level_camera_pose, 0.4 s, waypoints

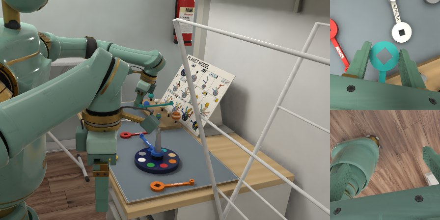R -91 356 516, 0 100 0, 15 0 -99, 110. L -86 494 1318, -31 95 6, 18 0 98, 42. Base. Camera 601, 2 36 93, 100 -7 0
R477589379500600500515500401110 L478624580469595506518500598042 B500500500

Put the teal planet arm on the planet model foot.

L487617552468594491474501596032
